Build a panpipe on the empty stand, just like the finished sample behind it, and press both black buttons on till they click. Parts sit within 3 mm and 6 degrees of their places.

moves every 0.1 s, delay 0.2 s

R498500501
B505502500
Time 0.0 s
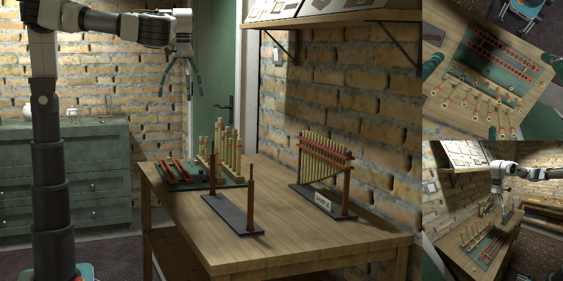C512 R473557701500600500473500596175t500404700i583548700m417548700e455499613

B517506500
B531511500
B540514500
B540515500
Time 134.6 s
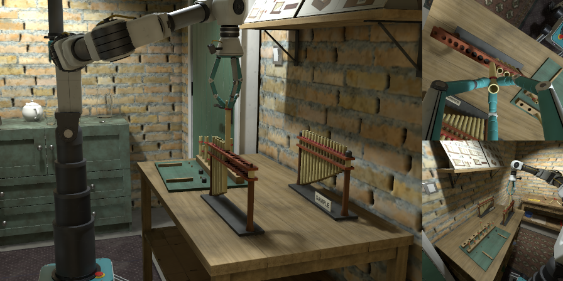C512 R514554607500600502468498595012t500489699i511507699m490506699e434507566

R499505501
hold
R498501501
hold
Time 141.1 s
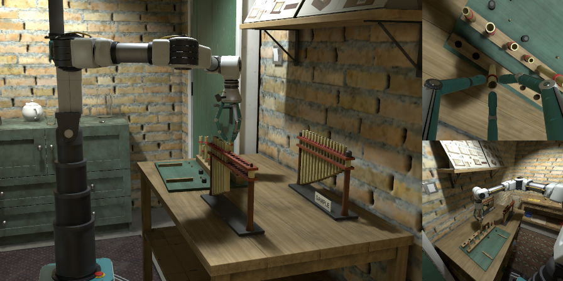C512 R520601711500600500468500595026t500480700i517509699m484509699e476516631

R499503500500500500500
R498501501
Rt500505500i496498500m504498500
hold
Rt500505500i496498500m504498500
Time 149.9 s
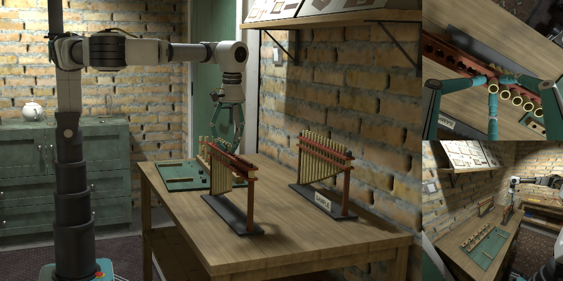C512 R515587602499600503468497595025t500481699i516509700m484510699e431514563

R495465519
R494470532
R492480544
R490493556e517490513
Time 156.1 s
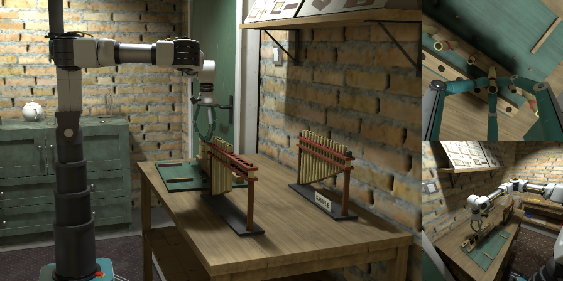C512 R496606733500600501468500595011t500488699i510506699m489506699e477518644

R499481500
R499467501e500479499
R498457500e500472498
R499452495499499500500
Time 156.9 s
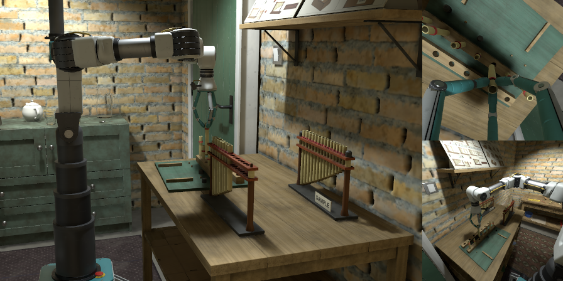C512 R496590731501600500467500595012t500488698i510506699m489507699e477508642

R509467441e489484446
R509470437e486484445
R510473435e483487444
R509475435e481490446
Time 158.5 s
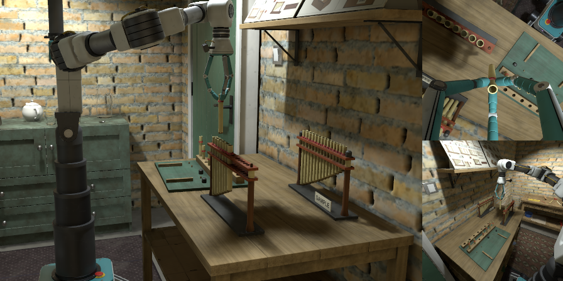C512 R509552651500600501467500594011t500488698i510506699m489507699e451499582

R510493430e476506477
R510496430
R510497431
R509500434
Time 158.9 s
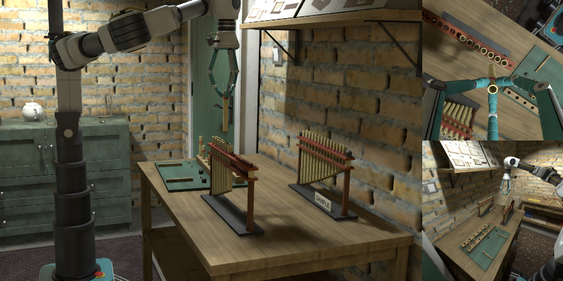C512 R513548628500600501467499594011t500488698i510506699m489507699e443501574

R509505440
R506515450t500507498i489492495m512493495
R505524462
R502528476
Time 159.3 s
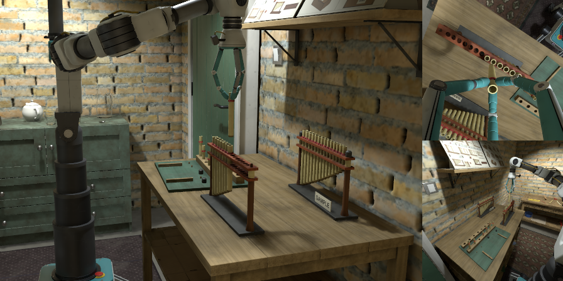C512 R516547607500600501467499594011t500488698i510506699m489507699e437504568

R501525487
R499516495
R499508499
hold
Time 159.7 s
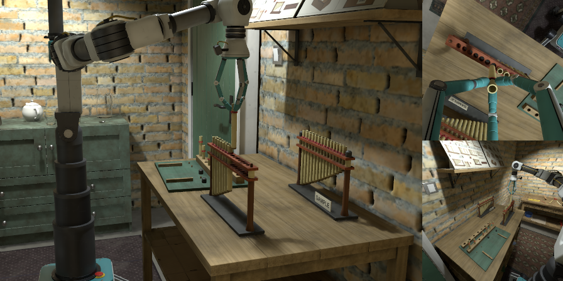C512 R518554597500600500467500594012t500488699i510505699m489506699e434507566

hold
hold
hold
hold
hold
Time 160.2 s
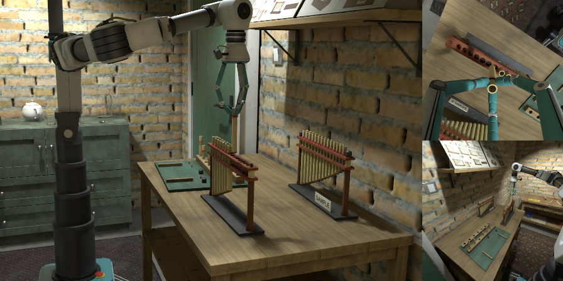C512 R518557596500600500467500594012t500488699i510505699m489506699e433508565

R498500502
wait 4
R497501503
R497503504500500501500
R496504505
R497505504
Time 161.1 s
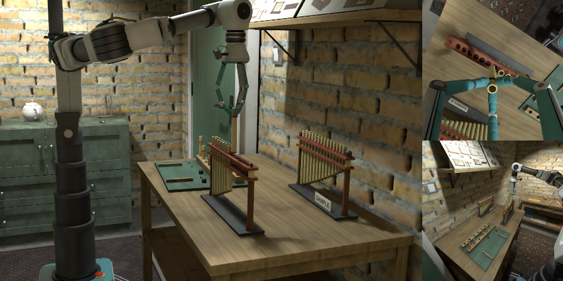C512 R518557596500600500467500594012t500488699i510505699m489506699e433508565

R497506504
R497507502
R498507501
R498507501
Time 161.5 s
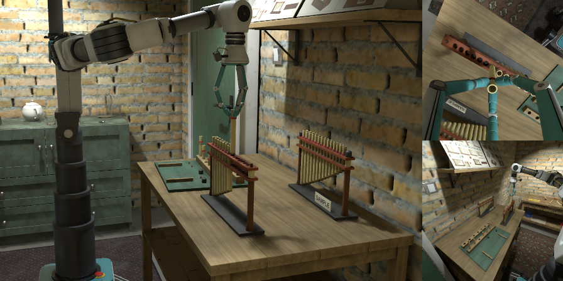C512 R517559597499600500467500594012t500488699i510505699m489506699e433508565

hold
hold
hold
hold
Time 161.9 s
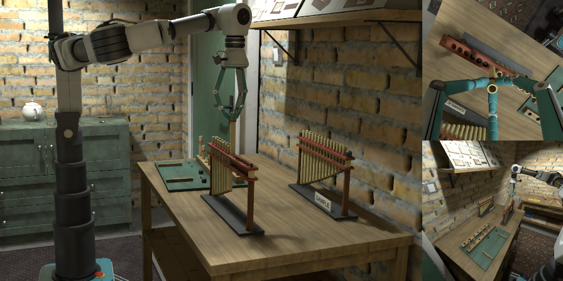C512 R517561597499600500467500594012t500488699i510505699m489506699e433509565

R499508501i488494495m511494496
R499516501
R498524501
R498530501
R498535501e495505497
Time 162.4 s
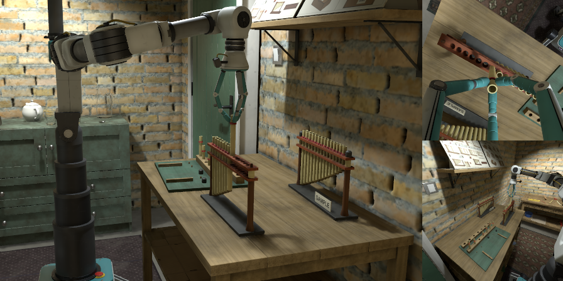C512 R517564597499600500467500594012t500488699i510505699m489506699e433509565

R498539501e497504498
R499542500
R499542501
R498536501
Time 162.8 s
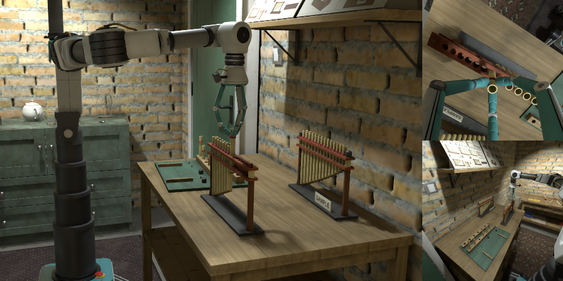C512 R517574598499600500467500594012t500488699i510506699m489506699e432511564

R498526501t500506498i491494496m508495497
R498515500t500502499i497498499m503498499
Rt500499500i501500500m500501500
Rt500499500i501501500m499501500
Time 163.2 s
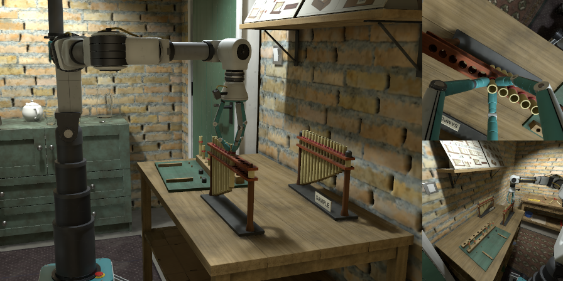C512 R517586597499600500467500594012t500487699i510505699m489506699e432513564

Rt500498500i501501500m499501500
Rt500498500i502501500m498501500
Rt500497500i503501500m497501500
Ri504502500m498501500
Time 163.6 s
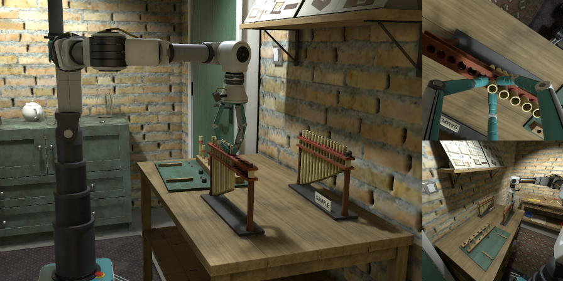C512 R517588597499600500467500594016t500485699i512507699m487507699e431514564

Rt500498500i503502500m498501500
hold
hold
hold
R498491502
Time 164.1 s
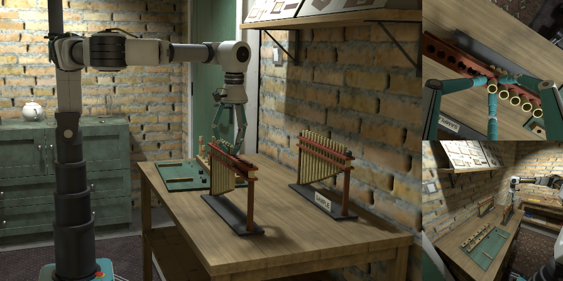C512 R517587597499600500467500594024t500482699i516509700m484509699e431514564

R498481503t500499500m499501500
R497469510
R496465520
R495470533
R493481546
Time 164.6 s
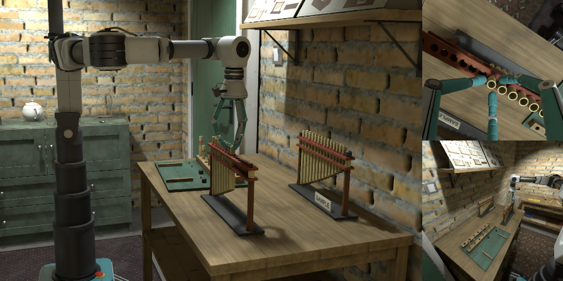C512 R517583598499600500467500594025t500481699i516509700m483509699e431513564

R491494558
R490503566e521493516
R490509572e524493519
R489512574e526493522
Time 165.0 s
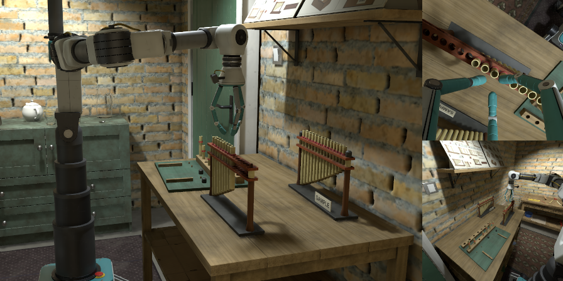C512 R515575611499600500467500594025t500481699i516509700m483510699e435511566

R489515574
R489518573
R489522572
R489526571
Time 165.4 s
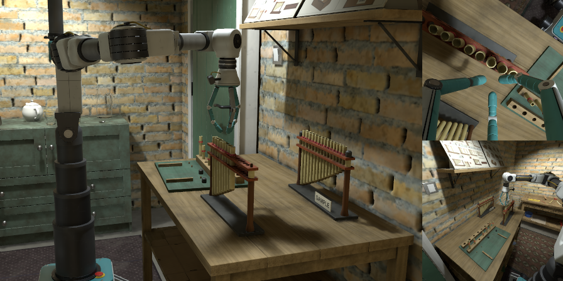C512 R512578634499600499467500594025t500481699i516509700m483510699e444509574

R489528570e530504535
R489529570501500499500e529504537
R489529570e529505540
R489529569e528508544
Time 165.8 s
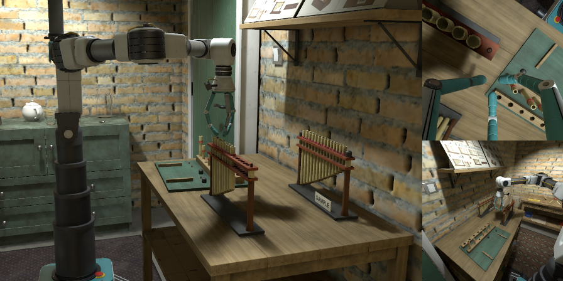C512 R510586657499600499467500594025t500481699i516509700m483510699e455510585

R490527565e525509543
R491525559e522508542
R493519546
R494514533
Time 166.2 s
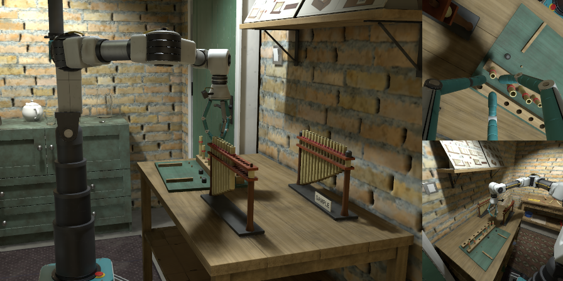C512 R507595679500600499467500594025t500481699i516509700m483510699e465512599

R496509519
hold
hold
hold
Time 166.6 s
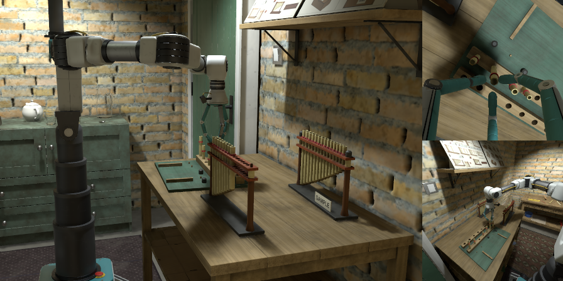C512 R506601692500600500467500594025t500481699i516509700m483510699e470514609

hold
R498506501
R498512500
R498516500
R499518500
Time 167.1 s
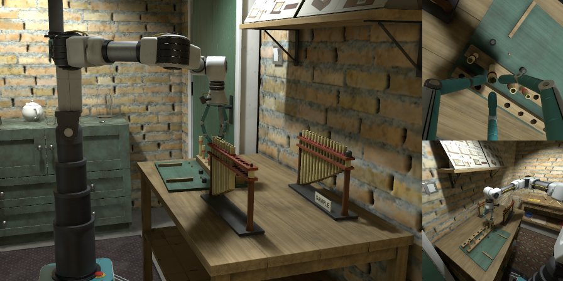C512 R506601693500600500467500594025t500481699i516509700m483510699e470515609

R499517501
R499514501
R499509501
hold
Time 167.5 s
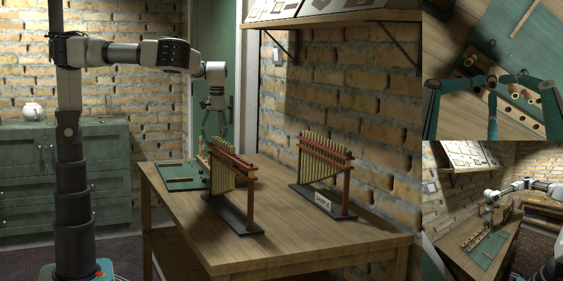C512 R505607693500600500467500594025t500481699i516509700m483510699e470518610

hold
Rt500501500i497499500m502499500
Rt500504500i496498500m504498500
Ri496498500
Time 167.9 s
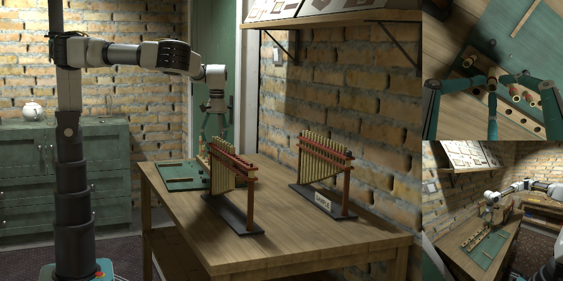C512 R505609693500600500467500594025t500481699i516509700m483510699e470519610

Rt500504500i496497500m504498500
Rt500504500i496497500m504498500
Ri496497500m504498500
Rt500499500i498499499m501499499
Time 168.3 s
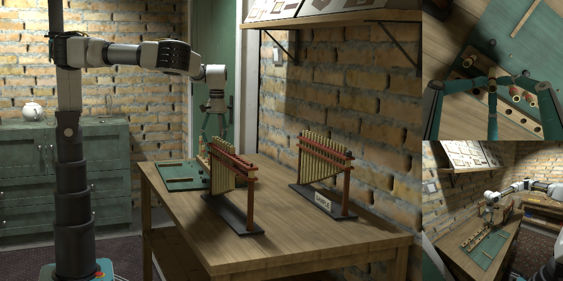C512 R505609693500600500467500594015t500486699i511506700m488507699e470519610

Rt500503498i493496497m506496497
Rt500508497i489494495m511494495
Rt500510497i489494495m512494496
hold
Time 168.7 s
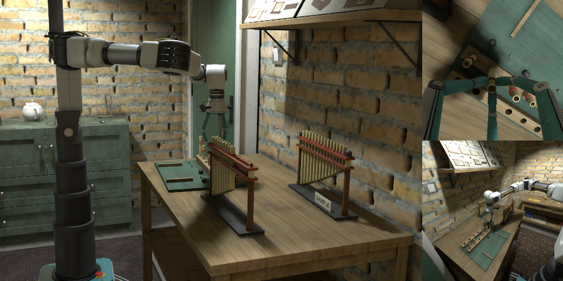C512 R505609693500600500467500594012t500486699i509505699m489506699e470519610

Rt500508498i489493496
hold
hold
R498492501
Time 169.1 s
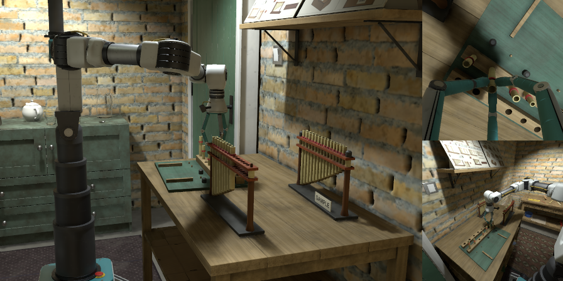C512 R505609693500600500467500594011t500488699i509505699m489506699e470519610

R498481501
R499465501
R499454500e498475495
R499445498
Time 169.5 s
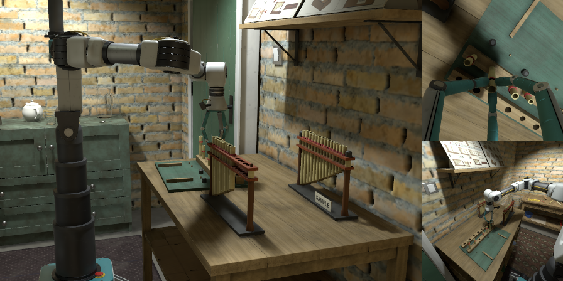C512 R505605693500600500467500595011t500487699i509505699m489506699e470518610

R499442494
R501446482
R503453469
R505459455
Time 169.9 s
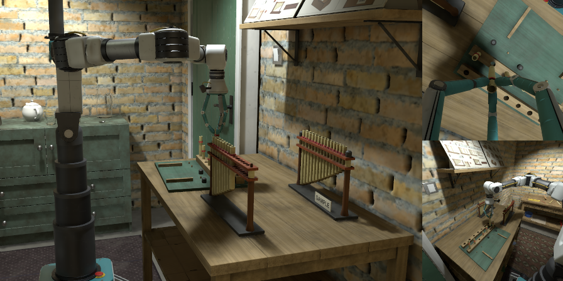C512 R506590692500600500467500595011t500487699i509505699m489506699e469510608

R506461445e476484460
R507461440
R507462438
R508462437
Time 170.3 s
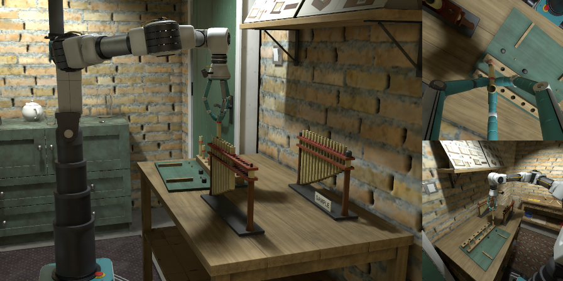C512 R508574677500600501467499594011t500487699i509505699m489506699e464505598

R508462437499501500500
R508462438e474493470
R507464438e475493473
R508470436e475497474
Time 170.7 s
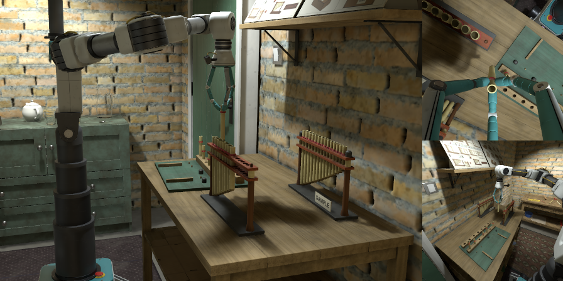C512 R511561656500600501468499595011t500487699i509505699m489506699e455502586

R508478433e475500475
R508485430
R508490428
R508493427
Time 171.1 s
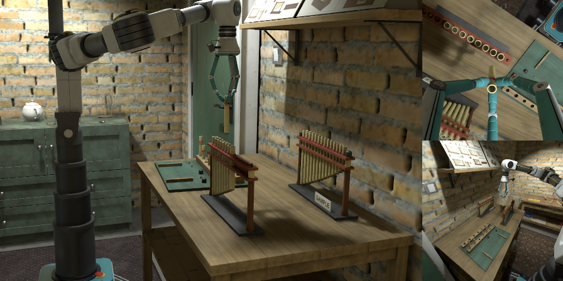C512 R513552635500600501468499595011t500487699i509505699m489506699e446501577

R509496427
R508499431
R507503436
R506513447
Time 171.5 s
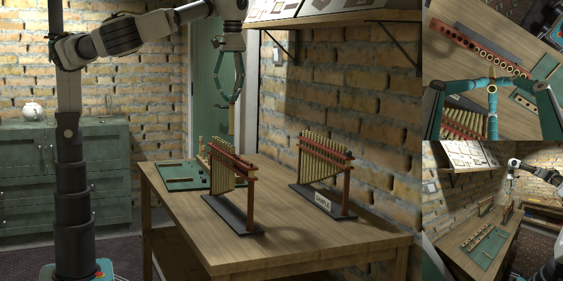C512 R517550611500600501468499595011t500487699i509505699m489506699e439504570

R504523458
R502528473
R501525485
R499517495e498502498
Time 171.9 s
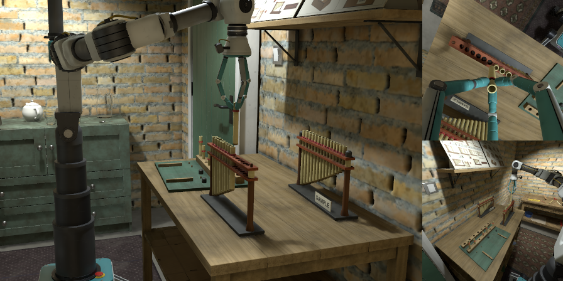C512 R519554594500600501468499595011t500487699i509505699m489506699e435507566

Re498498499
hold
hold
R499500501
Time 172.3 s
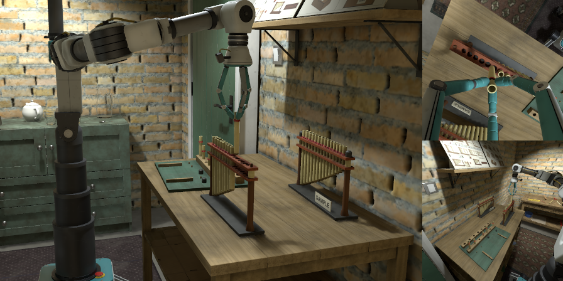C512 R519560591500600500468500595011t500487699i509505699m489506699e433508565

hold
hold
R498501502t500508497i490492495
R497502503
R497504504501500500500
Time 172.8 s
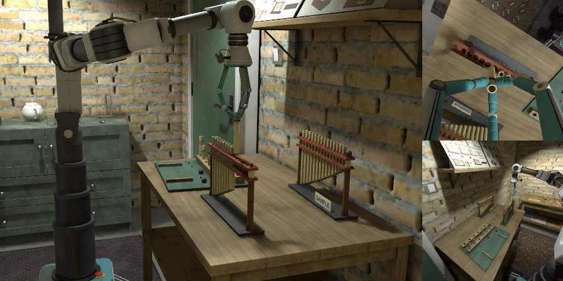C512 R519560591500600500468500595011t500487699i509505699m489506699e433508565

R496505504
R497506504
R497506503
R498506502
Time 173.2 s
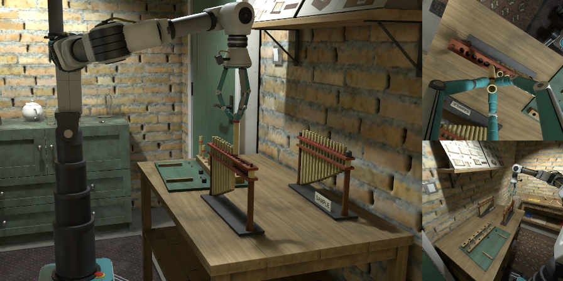C512 R519561592500600501468499595011t500487698i509504699m490506699e432508565

R498506501
R498506501
hold
Ri489494496m510493496
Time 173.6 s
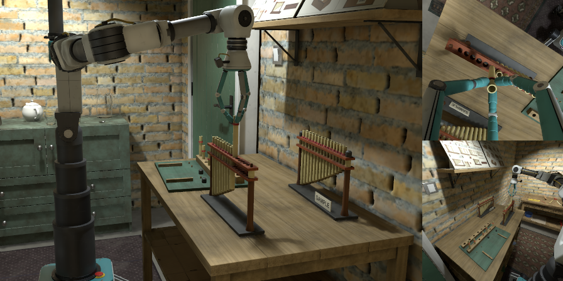C512 R519563592500600501468499595011t500487698i509504699m490506699e432509564

hold
hold
R499507501
R499514501
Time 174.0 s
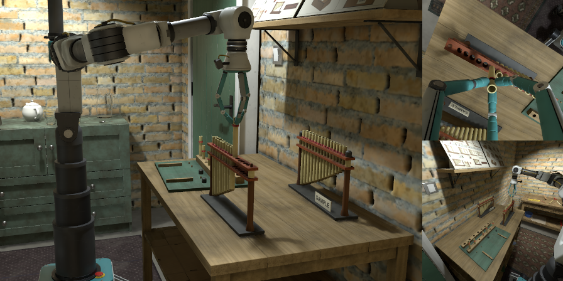C512 R518564592500600501468499595011t500487698i509505699m489506699e432509564

R498522501
R498527500
R498532501500500500500
R498536501
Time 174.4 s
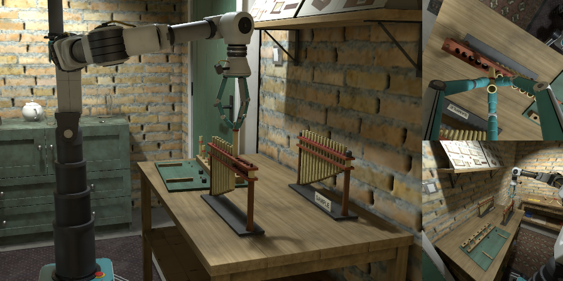C512 R518568592500600501468499595011t500487698i509505699m489506699e431510564

R499538501
R499538501
R498532500
R498523500t500506498i492494497m508496497
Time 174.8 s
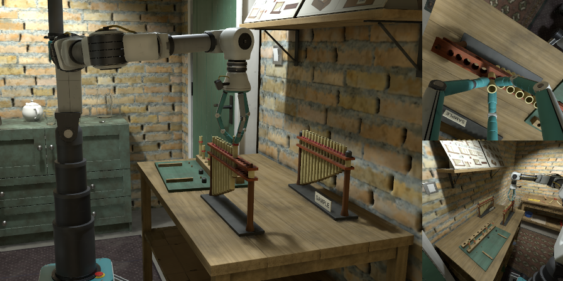C512 R519580592499600501468499595011t500487698i509505699m489506699e431513563

R498513501t500502499i497498499m503499499
Rt500499500i501500500m499500500
Rt500499500i501501500m499500500
Rt500498500i501501500m498501500
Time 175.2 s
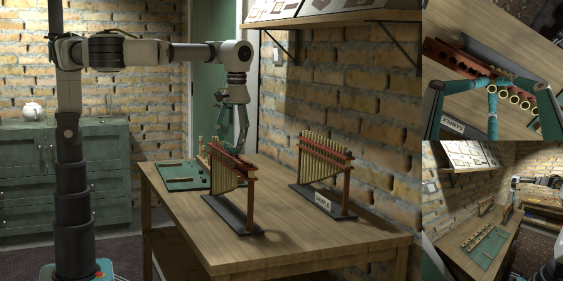C512 R518587592500600501468499595012t500487698i510505699m489506699e431514563

Rt500498500i502501500m498501500
Rt500498500i502501500m498501500
Ri504503500m498501500
Rt500499501m498501500
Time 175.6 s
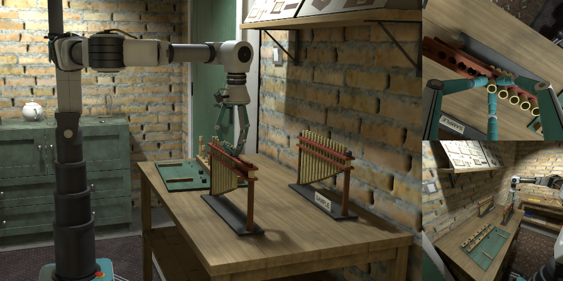C512 R518587592500600501468499595017t500484699i512506700m486507699e431515563

Rt500499501i503502500m499501500
hold
Rt500499500
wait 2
R499491501
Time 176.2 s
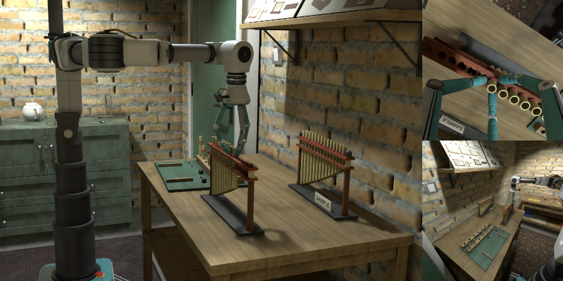C512 R518587592500600501468499595024t500482699i516509700m485509699e431515563

R498481503m499501500
R497470510
R495465519
R493470533e508490506
R490480545e510491507
